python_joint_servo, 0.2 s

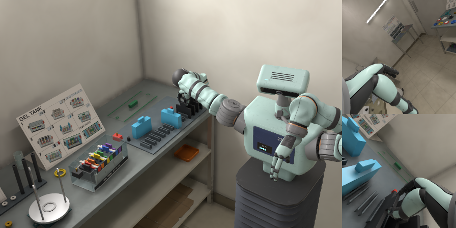R joints 103 111 115 91 -40 -75 -88, -197 -698 962, 0 -8 -100, 4 -100 8, 19, tips 13 17 105, 13 61 105, 5 36 60. L joints 135 73 -81 96 138 -112 90, 454 187 1352, 0 0 -100, -100 0 0, 81, tips 13 10 103, 18 -89 104, 3 -90 105. Torso joints 263. Base. Camera 1420 576 2203, -64 -55 -54, -62 78 -4
right.servo_j([1.800, 1.935, 2.001, 1.580, -0.703, -1.311, -1.528])
right.gripper.move(0.019)
right.move_thumb(0.013, 0.017, 0.105)
right.move_index(0.013, 0.061, 0.105)
right.move_middle(0.005, 0.036, 0.060)
left.servo_j([2.365, 1.278, -1.408, 1.674, 2.407, -1.961, 1.567])
left.gripper.move(0.081)
left.move_thumb(0.013, 0.010, 0.103)
left.move_index(0.018, -0.089, 0.104)
left.move_middle(0.003, -0.090, 0.105)
torso.move(0.263)
base.move(0.000, 0.000, 0.000)

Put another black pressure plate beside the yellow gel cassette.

right.servo_j([1.781, 1.914, 1.979, 1.591, -0.695, -1.351, -1.483])
right.gripper.move(0.005)
right.move_thumb(0.014, 0.029, 0.102)
right.move_index(0.015, 0.049, 0.103)
right.move_middle(0.005, 0.036, 0.057)
left.servo_j([2.364, 1.278, -1.408, 1.674, 2.406, -1.960, 1.566])
